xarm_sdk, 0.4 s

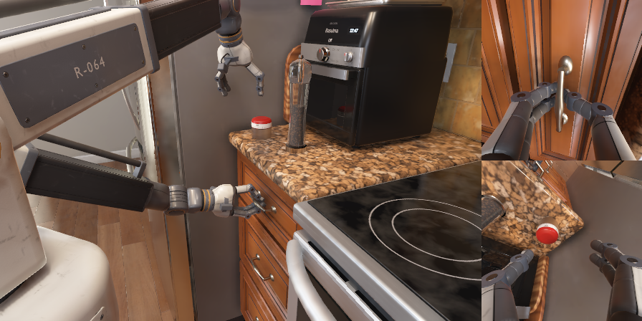R 804 -137 354, 44 0 -90, 0 100 0, 87, tips 0 -53 146, 12 51 147, -12 52 147. L 716 -224 59, 69 -69 -22, 15 -16 97, 0, tips 0 3 143, 12 -6 145, -12 -6 145. Camera -44 -498 527, 84 37 -39, 39 -92 -1
right.set_servo_cartesian([804.1, -136.9, 354.5, -180.0, 25.8, -179.9])
right.set_gripper_position(589)
right.move_thumb(0.0, -52.9, 145.5)
right.move_index(11.5, 51.5, 146.9)
right.move_middle(-11.5, 51.6, 147.0)
left.set_servo_cartesian([716.0, -224.1, 59.3, 102.9, -0.2, 44.7])
left.set_gripper_position(0)
left.move_thumb(0.0, 3.2, 142.6)
left.move_index(11.5, -5.6, 144.8)
left.move_middle(-11.5, -6.1, 145.1)

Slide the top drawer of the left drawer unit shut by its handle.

right.set_servo_cartesian([803.3, -135.1, 354.9, -179.9, 25.9, -179.8])
right.set_gripper_position(595)
right.move_thumb(0.0, -53.2, 145.5)
right.move_index(11.5, 51.8, 146.9)
right.move_middle(-11.5, 52.0, 147.0)
left.set_servo_cartesian([712.1, -219.6, 59.5, 102.8, -0.2, 44.7])
left.set_gripper_position(602)
left.move_thumb(0.0, 62.2, 143.1)
left.move_index(11.5, -48.4, 146.2)
left.move_middle(-11.5, -47.8, 146.4)
